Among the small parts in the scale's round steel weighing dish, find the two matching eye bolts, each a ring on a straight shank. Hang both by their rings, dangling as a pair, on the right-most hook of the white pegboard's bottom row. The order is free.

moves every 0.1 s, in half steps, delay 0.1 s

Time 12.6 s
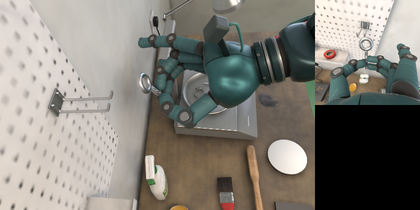C558 R489581304406533501498492600002t500487629i535578645m512507631r488507630l465578645

R478486489483504509500
R485492494491502506500
R491494497
R494498499498500500500
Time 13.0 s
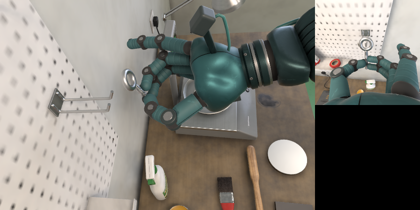C558 R485579302404529500500500600002t500487629i535578645m512507631r488507630l465578645

R500500498
hold
hold
hold
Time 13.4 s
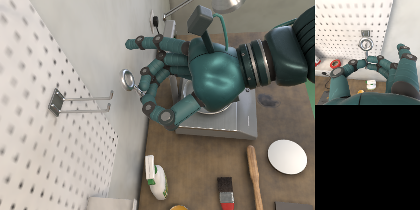C558 R485579302404529500500500600002t500487629i535578645m512507631r488507630l465578645

R498504500
R494508499
R488514498
R483518497500500498500
